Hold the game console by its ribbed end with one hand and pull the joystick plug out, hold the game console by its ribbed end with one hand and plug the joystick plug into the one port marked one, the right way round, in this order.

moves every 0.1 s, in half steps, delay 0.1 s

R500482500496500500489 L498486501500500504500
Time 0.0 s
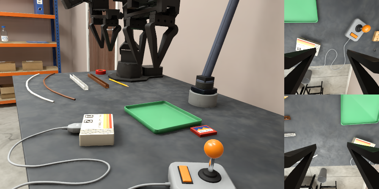C516 R475515423500600502550501414066 L505515359502600500549499413066

R500482500492502502500 L490490503500504507500
R499482498488508503484 L480494509499508510497
R504486491480518505500 L454506520497516515500
R512486481467528507487 L425520534495524519500
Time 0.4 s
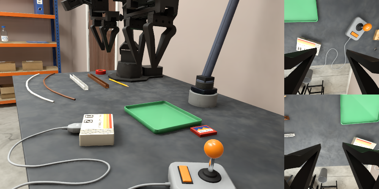C516 R475517423500600501548501412044 L503516359500600499548499412063

R526496462458538511500 L396532549494530525500
R541514439451544512487 L377540563493532527497
R555534415447546512500 L370548567492534530500
R561548395445546513487 L371554564494534529500
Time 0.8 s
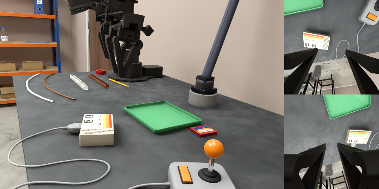C516 R478522416492598483526485404022 L488523367489599496533500406060

R562558383446546515500 L382558555495530526500
R553572381451548515487 L393560544494524522500
R540568386451546515500 L412562535496516516500
R524550391449546516500 L430562531498508513497
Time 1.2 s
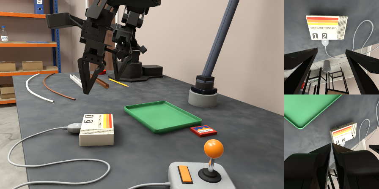C516 R487534399476589461498460408000 L470536375477597495517499401060

R506536399447546517500 L448558526501504509497
R492528407447548517500 L463550519
R481518421449546516500 L475536512
R475508433453542516500 L482520508
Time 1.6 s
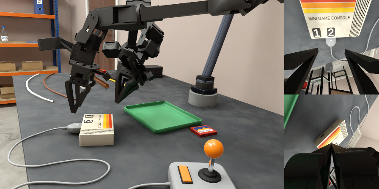C516 R488545384456574450477436426000 L463548378476597495514499401057

R474496451461534513500 L487504505
R479486464470526513500 L491494505
R485478474480516509500
hold
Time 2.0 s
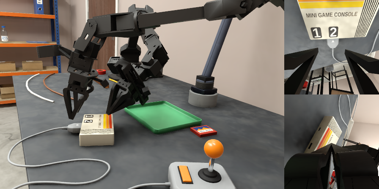C516 R484548377441561448468423445000 L462551379474597496514499401057

R500474488
hold
hold
R506478487492500498500 L493488504502498503500
R510480481490502494500 L489486504506496503500
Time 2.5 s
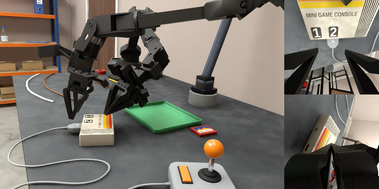C516 R483548377439559448468421447000 L462551379474597496514499401057

R515480470486504487500 L488490503512492500500
R520482458484506481500 L488496500518488494500
R520484456483508480500 L495510491517486493500
R517486458483508480500 L502522487513488490495
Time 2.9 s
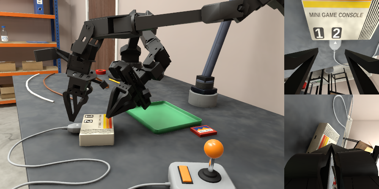C516 R486549372442561446462421452000 L462553379478597500518504402057

R511496471 L504524491
R504510484493504492500 L505524497505496497496
R499518494498504497500 L502518503
R498516497 L499510503
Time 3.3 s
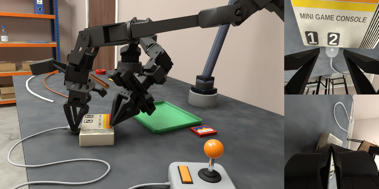C516 R488553369444563446455422456000 L463558378482598503522508403050

R496508498 L498504501
R497516502501502497500 L497500502501500502484
R498532508505500497500
R500552516511502496500 L497494502501500502478
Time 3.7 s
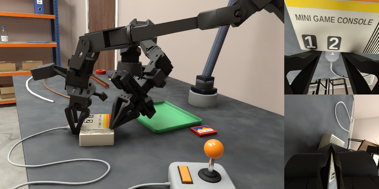C516 R488554369444563446454422457000 L463561378482598504523508403037

R501574525515504494500
R501596534521504492500 L496492505501500502490
R501606537523506491500 L496492505501500502490
L496492505501500502490
